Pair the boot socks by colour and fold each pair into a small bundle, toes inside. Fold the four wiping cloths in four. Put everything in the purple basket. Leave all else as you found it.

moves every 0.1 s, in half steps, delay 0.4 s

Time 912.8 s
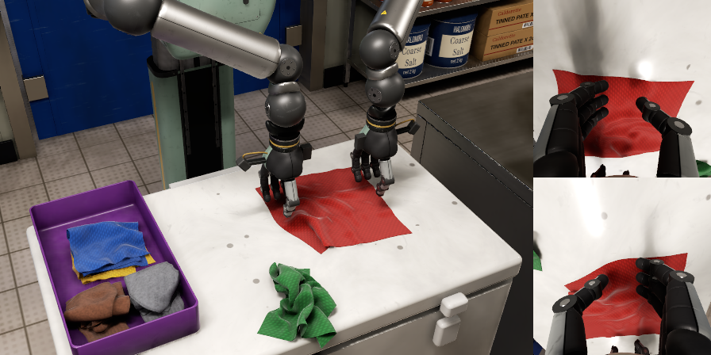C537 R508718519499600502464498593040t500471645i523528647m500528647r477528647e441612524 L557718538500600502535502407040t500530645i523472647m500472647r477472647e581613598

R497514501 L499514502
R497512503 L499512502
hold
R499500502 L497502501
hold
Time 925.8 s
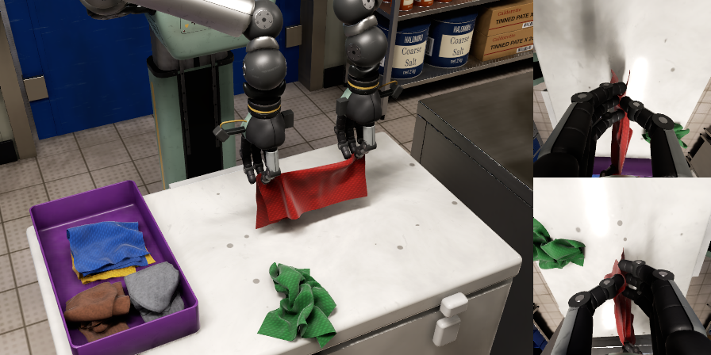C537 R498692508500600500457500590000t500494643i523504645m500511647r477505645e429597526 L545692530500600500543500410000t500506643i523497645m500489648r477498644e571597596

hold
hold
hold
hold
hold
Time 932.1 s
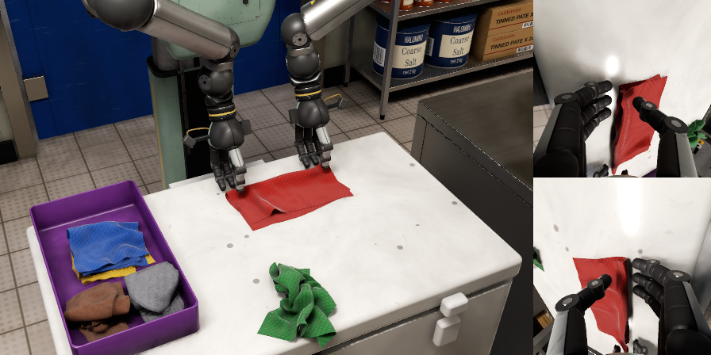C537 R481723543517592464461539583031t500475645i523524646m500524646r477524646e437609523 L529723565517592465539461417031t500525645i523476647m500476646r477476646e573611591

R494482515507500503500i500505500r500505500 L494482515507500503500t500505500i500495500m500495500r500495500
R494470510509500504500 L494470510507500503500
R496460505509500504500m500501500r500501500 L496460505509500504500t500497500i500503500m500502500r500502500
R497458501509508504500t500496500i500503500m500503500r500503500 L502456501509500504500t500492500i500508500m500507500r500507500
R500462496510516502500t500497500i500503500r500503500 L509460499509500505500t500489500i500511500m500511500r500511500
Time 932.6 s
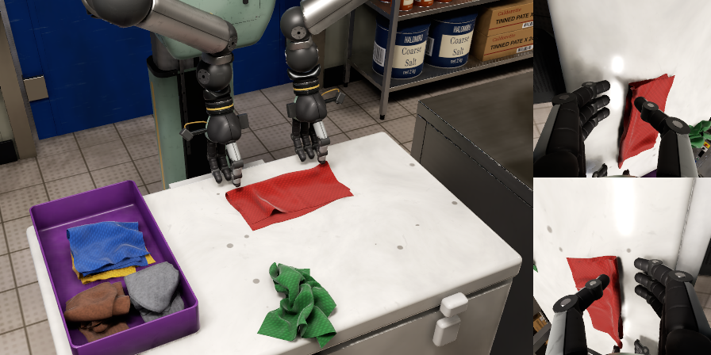C537 R480721547515594468460535585037t500472645i523527647m500527647r477527646e437607523 L527721569515594469540466415036t500528645i523474647m500474646r477474647e574609592

R503468486511522500500 L524464494509500505500t500497499i500501500m500501500r500501500e530478550
R504470478511526498500 L541464488509500504500t500493498i500503499m500503499r500503499
R503474471511528498500 L554466482509500504500t500497500i500503500m500502500r500502500
R503476465509528499500e464492499 L562468479509500504500t500499500i500501500m500501500r500501500
R503478465509528499500e468494500 L566472478509500504500t500497500i500502500m500502500r500502500
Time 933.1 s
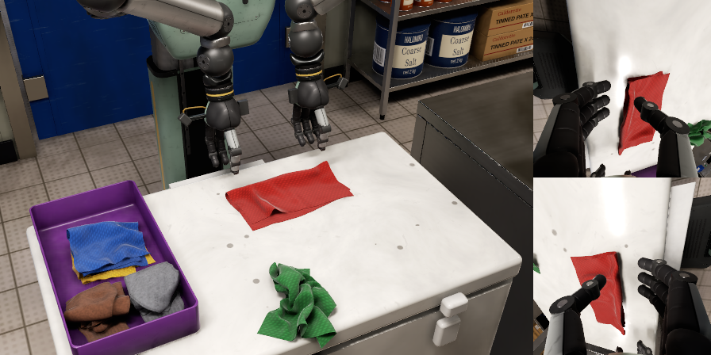C537 R479711547510597477466525591048t500466645i523532647m500532647r477532646e425600524 L528711570510597477541475412028t500524645i523478647m500478647r477478647e580601603

R503480465511530500500e471500497 L569474477507498503500t500500501m500501500r500501500
R501484470511530500500e477502498 L562480479507498503500t500496500i500505500m500504500r500504500
R500486472509530499500 L555482479507500503500t500496500m500504500r500504500
R501488475506528500500 L553484480507500503500t500495500i500505500m500504500r500504500
R500488477506528500500 L553484480507500503500t500495500i500505500m500504500r500505500
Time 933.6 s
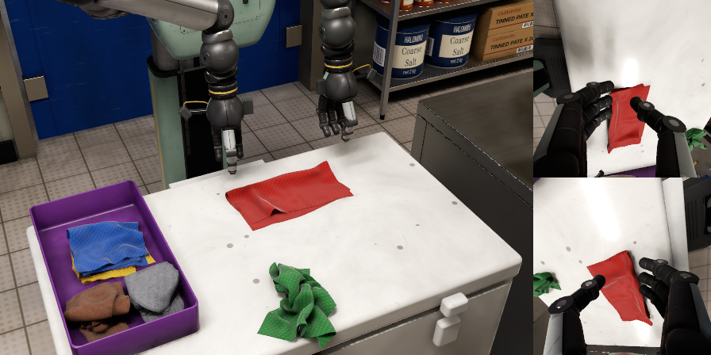C537 R480705539507598484489517598049t500466645i523533647m500532647r477533646e417599524 L542703565507599485541483411024t500521645i523480647m500479646r477479646e588600617

R501490481508530501500 L553486480507500503500t500496500i500505500m500504500
R501490481507530503500 L554486478506500502500t500495500i500505500m500504500r500505500
R500492478507530503500 L554488476506500502500t500495500i500505500m500504500r500505500
R501494481508530501500 L552492477507500503500i500505500m500504500r500505500e491494484
R500494483508530501500 L552494477507500503500t500495500i500505500m500504500r500505500
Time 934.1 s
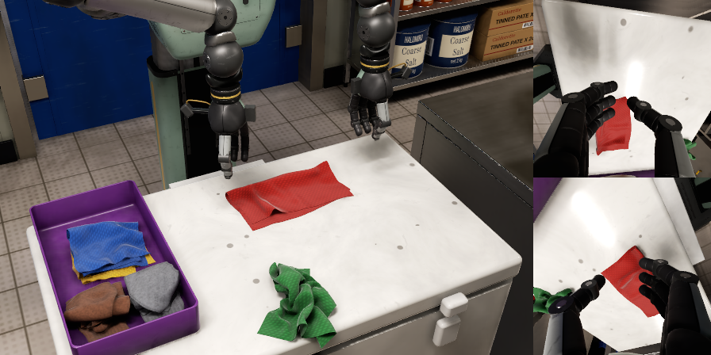C537 R481701532504600491516508598049t500466645i523533647m500532647r477533646e413599523 L558698559503600492542491410015t500516645i523485647m500483646r477484646e592601623

R499496485506528502500 L548492476506500500500t500495500i500505500m500504500r500505500
R499498491504516501500 L528496487m500504500r500505500
L508498497m500505500r500504500
L499498502500500500500m500505500
R497498503 Lt500497499i500502499m500502499
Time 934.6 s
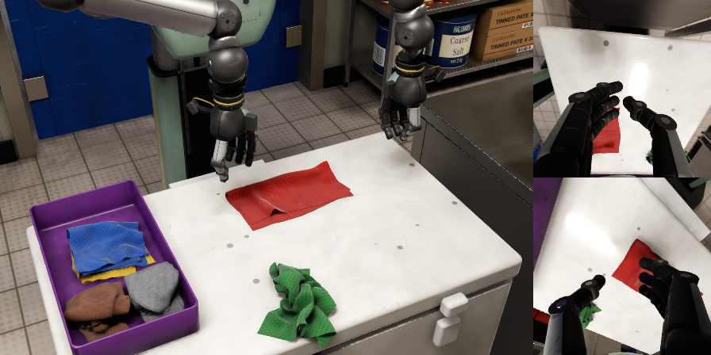C537 R481700526500600499543501590049t500466645i523533647m500532647r477533646e412601522 L573696552500600498542498409003t500510645i523492647m500489646r477491647e591600621

Lt500496498r500501499
hold
Lm500502499
hold
Lt500497499
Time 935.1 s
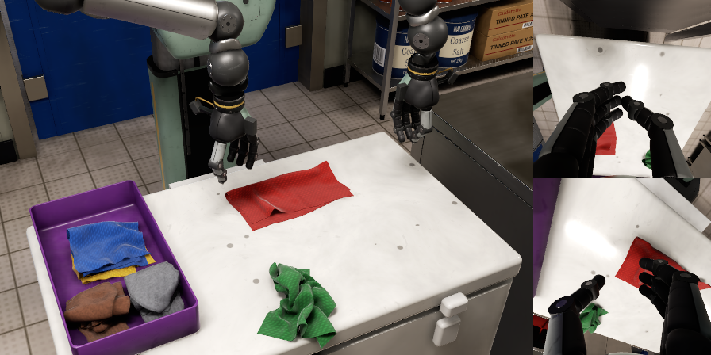C537 R481699525500600500550500587049t500466645i523533647m500532647r477533646e412602522 L577696550500600500542500409000t500507645i523496647m500492647r477496647e590600620

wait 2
R525508514500514500500
R552516526498526499500e560508500
R563522531498530499500
R559522529500530500500
R554522527500532500500
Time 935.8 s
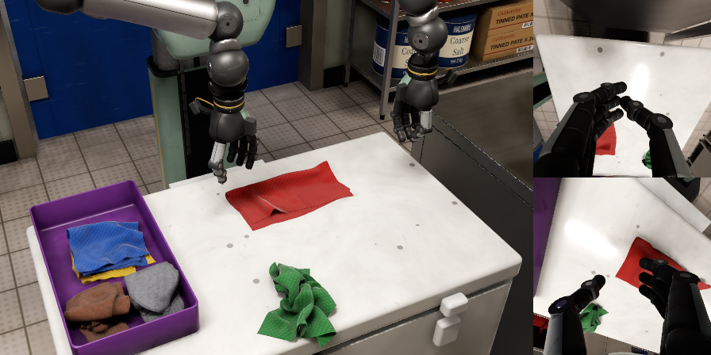C537 R481700525500600500550500587049t500466645i523533647m500532647r477533646e412602522 L577696550500600500542500409000t500506645i523497646m500491647r477496646e590600620

R546522524498532499500
R541524522499530497500
R537526521499528497500
R534528517500524500500
R532530517500516500500
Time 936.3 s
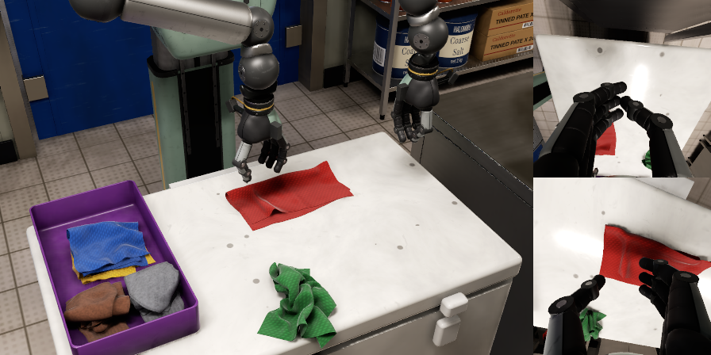C537 R497705532499600500571500570049t500466645i523533647m500532647r477533646e429606522 L577696550500600500542500409000t500506645i523497646m500491647r477496646e590600620

R528532515501512498500
R523532513501510498500
R513528509498508499500e524518505
R506526507498506499500e519512505
R501522503e510512502
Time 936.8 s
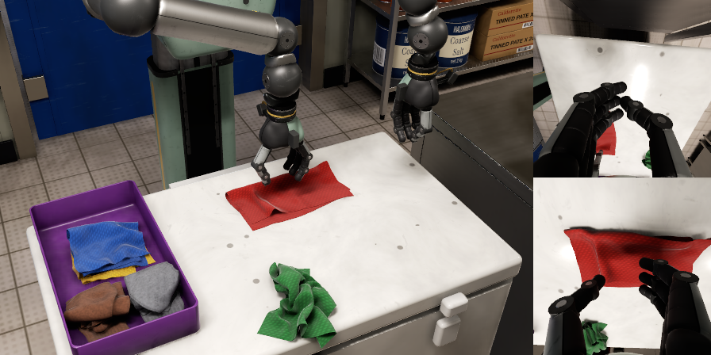C537 R508714537500600500586500551049t500466645i523533647m500532647r477533646e442614523 L577696550500600500542500409000t500506645i523497646m500491647r477496646e590600620

R497518501e503518497
R497514501e501516496
R497510501e503508499
R497506501
hold
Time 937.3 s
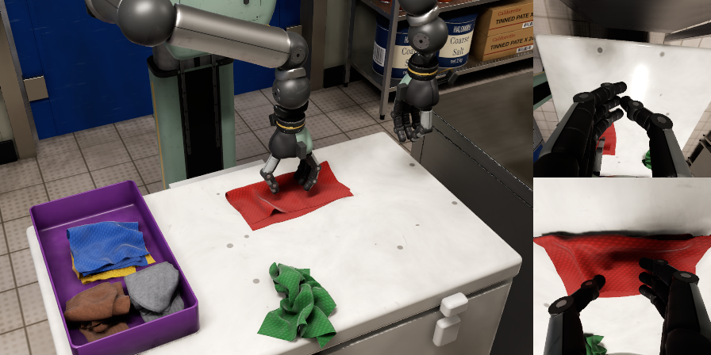C537 R511721539500600499589500546049t500466645i523533647m500532647r477533646e446618524 L577696550500600500542500409000t500506645i523497646m500491647r477496646e590600620

hold
hold
hold
hold
R496498500
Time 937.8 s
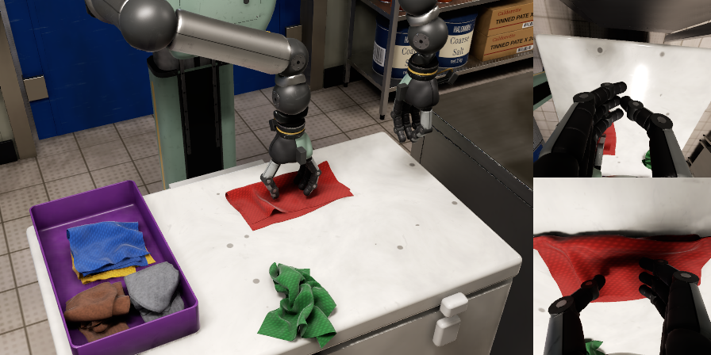C537 R511724539500600499589500546049t500466645i523533647m500532647r477533646e447620524 L577696550500600500542500409000t500506645i523497646m500491647r477496646e590600620

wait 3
R497500501
R497502501
R497504501
R497504501
R497504501
R497504501
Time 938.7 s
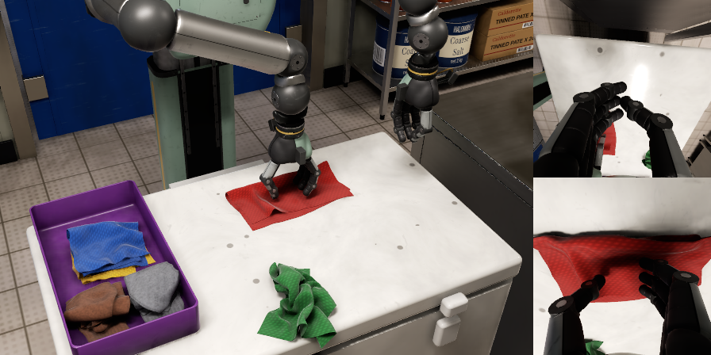C537 R511724539500600499589500546049t500466645i523533647m500532647r477533646e446620524 L577696550500600500542500409000t500506645i523497646m500491647r477496646e590600620

hold
R497502501
R497504501
R497504501
R497504501t500501500i500499500m500499500
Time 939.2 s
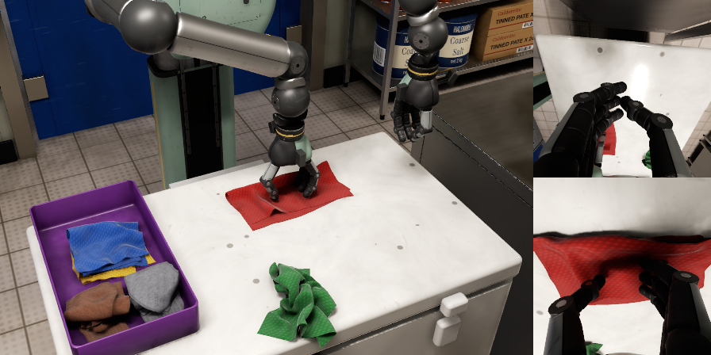C537 R511725539500600499589500546049t500466645i523533647m500532647r477533646e447620524 L577696550500600500542500409000t500506645i523497646m500491647r477496646e590600620

R497504501t500505500i500497500m500497500r500497500
R497504501t500510498i500495499m500495499r500495499
Rt500511498i500494499m500494499r500494499
L497498501
Rt500503500i500497500m500497500r500497500
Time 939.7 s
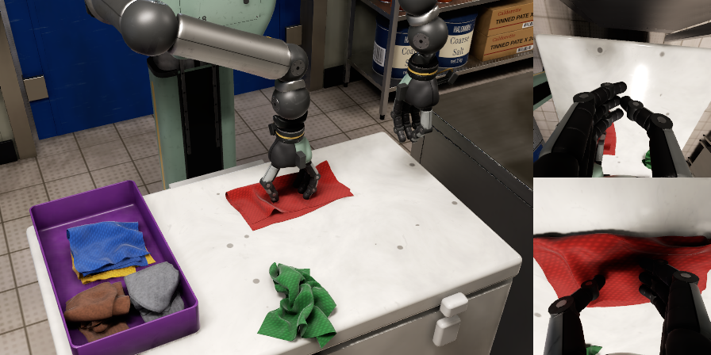C537 R511726539500600499589500546047t500467645i523532646m500532646r477532646e447621523 L577696550500600500542500409000t500506645i523497646m500491647r477496646e590600620

hold
R496504500t500498501r500499501
Ri500499501m500499501
Rt500498501
Ri500500501m500500501
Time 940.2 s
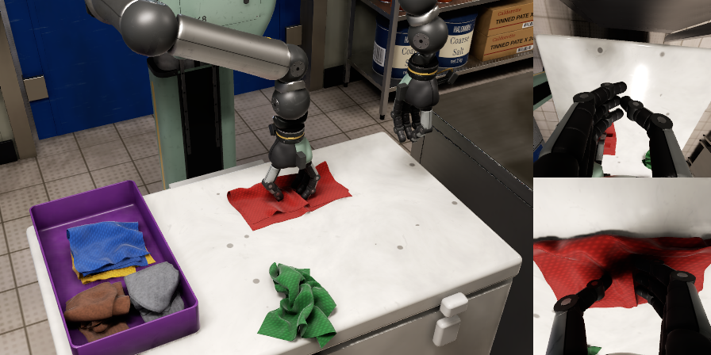C537 R512727539501600500589499546033t500476644i523526646m500526646r477526646e447622523 L577696551500600500542500409000t500506645i523497646m500491647r477496646e590600620

R494504500t500497501i500501501m500501501r500501501
Rt500496501i500503501m500503501r500503501
Rt500495500i500503500m500503500
R496504500t500496500i500503500m500503500r500503500
Ri500503500m500503500r500503500
R497502501t500501500i500500501m500501500r500501500
Rt500503499m500499500r500499500
Rt500507499i500497500m500497500r500497500
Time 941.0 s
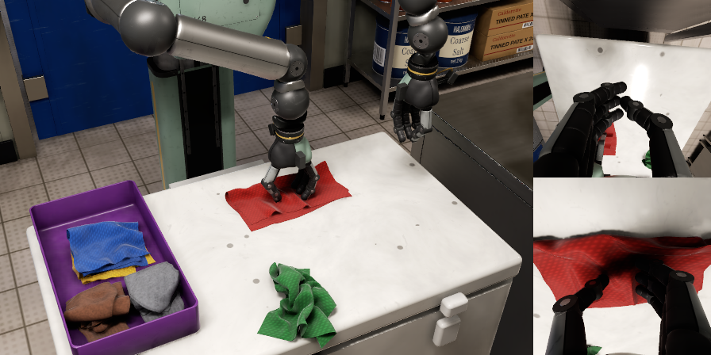C537 R511727539501600500589499546038t500471645i523527646m500527646r477527646e446622523 L577696551500600500542500409000t500506645i523497646m500491647r477496646e590600620

R496504500t500511497i500495499m500495499r500495499
R496504500t500510498m500495499r500495499
Rt500508498i500495499m500495499r500495499
Rt500506499i500496500m500495500r500495500
Ri500496500
Rm500497500r500497500
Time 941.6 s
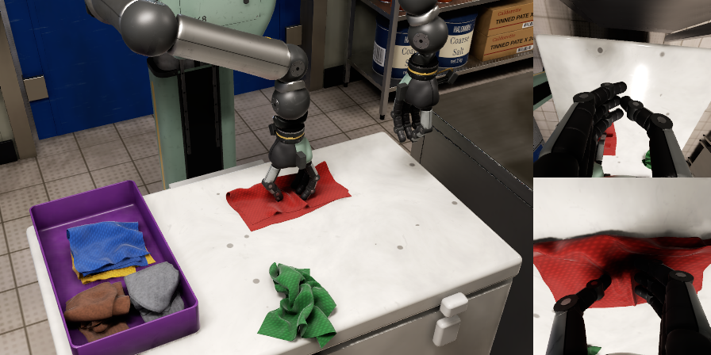C537 R512727539501600500589499546030t500477643i523525646m500525646r477525646e447622523 L577696551500600500542500409000t500506645i523497646m500491647r477496646e590600620

R496504500t500500501r500498501
Rt500500501
Rt500499501i500499501m500499501
Rt500503500i500497500m500497500r500497500
Rt500505499i500496500m500496500r500496500
Rt500506499
Rt500505499i500496500m500496500r500496500
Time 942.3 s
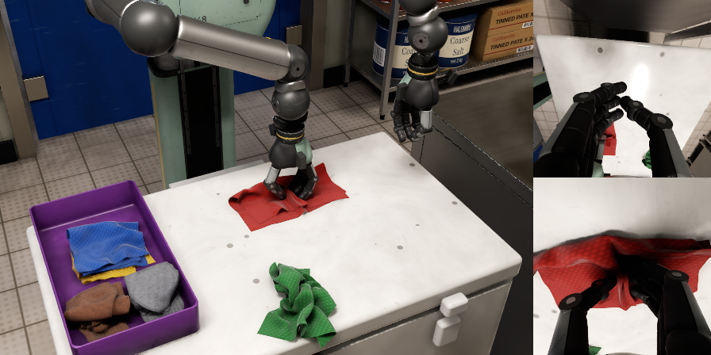C537 R512727539501600499589500546018t500483643i523519645m500519645r477519645e447622523 L577696551500600500542500409000t500506645i523497646m500491647r477496646e590600620

Rt500504499
Rt500504499i500497500m500497500r500497500
Ri500497500m500497500r500497500
Rt500503499i500497500m500497500
Rt500503499m500497500r500498500
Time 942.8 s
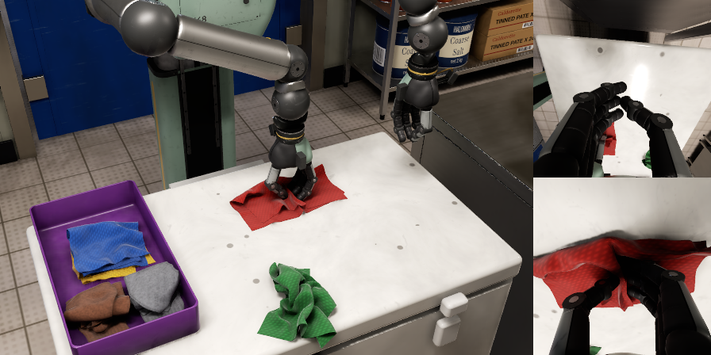C537 R512727539501600499589500546008t500488642i523514645m500514645r477514645e447622523 L577696551500600500542500409000t500506645i523497646m500491647r477496646e590600620

Ri500498500r500498500
Rt500503500i500498500m500498500
Rm500498500r500498500
Rt500504499m500497500
Ri500498500r500498500
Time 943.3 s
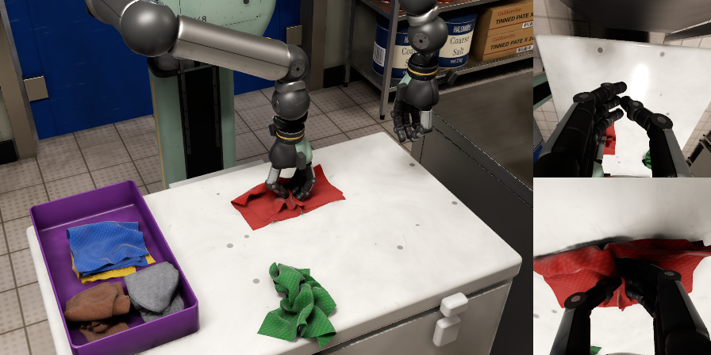C537 R512727539501600499589500546003t500490642i523511645m500512645r477511645e447622523 L577696551500600500542500409000t500506645i523497646m500491647r477496646e590600620

Rt500504499r500498500
hold
Ri500498500m500496500
Rt500505498m500496499r500498499
hold
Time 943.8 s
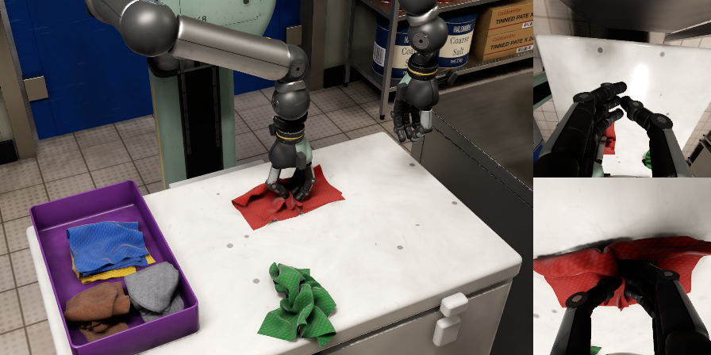C537 R512727539501600499589500546002t500491642i523510645m500511645r477509645e447622523 L577696551500600500542500409000t500506645i523497646m500491647r477496646e590600620

Ri500498499m500495499r500497499
hold
Rr500498500
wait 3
R496496500
R496492500
R496488500t500505498
R497482501
R497478501i500499500
R497476501t500505498
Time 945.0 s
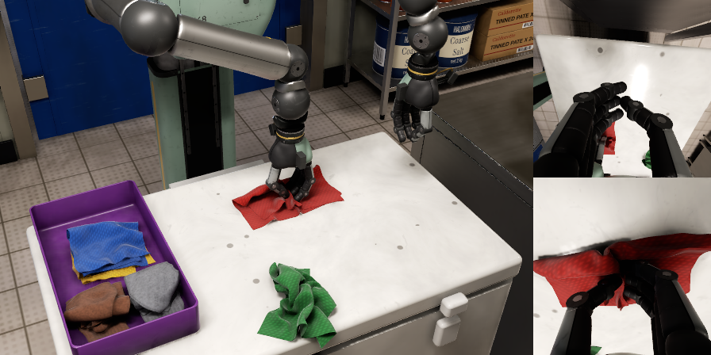C537 R511726539500600499589500546001t500492642i523508645m500511646r477508645e447622523 L577696551500600500542500409000t500506645i523497646m500491647r477496646e590600620

R497476501r500498499
R497472501i500499500
R497468501
R497468501t500505498r500499500
R497480501m500495498
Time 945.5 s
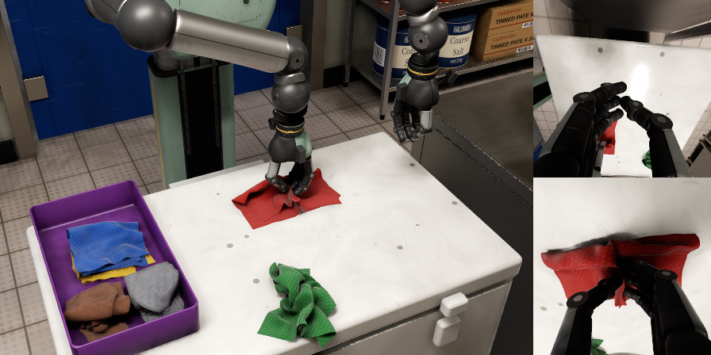C537 R511722539500600499589500546001t500492642i523507645m500511646r477507645e446619523 L577696551500600500542500409000t500506645i523497646m500491647r477496646e590600620

hold
Rr500499500
Ri500499500m500494498
R497496501
R497478501
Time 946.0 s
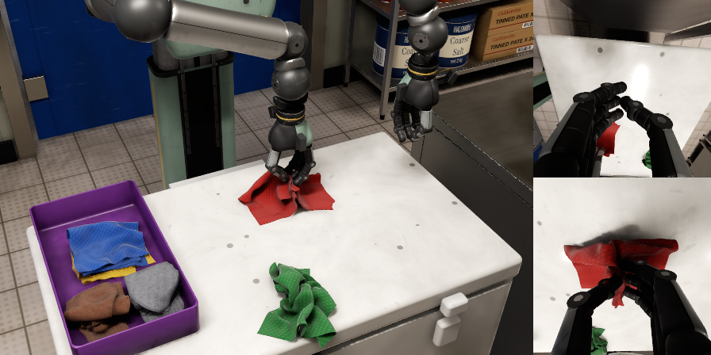C537 R511715539500600499589500546001t500492643i523507645m500511646r477506645e444615524 L577696551500600500542500409000t500506645i523497646m500491647r477496646e590600620

R497460501t500506498
R497452503e492470505
R497454501e497456514
R497454501502500501500i500499500r500498500e497448518
R497454501m500493498
R496454500500496500500
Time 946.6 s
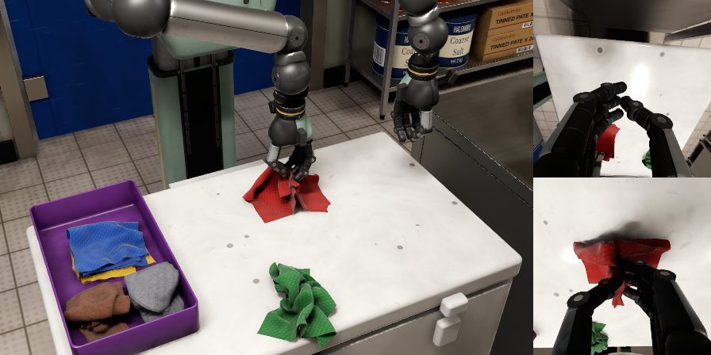C537 R511711539500600499589500546001t500492643i523506645m500511646r477506645e444613524 L577696550500600500542500409000t500506645i523497646m500491647r477496646e590600620

R494458498500490500500r500498499
R491456496500482500500t500506497i500499500
R484456492502476501500
R475456486500472500500
R470458482500472500500
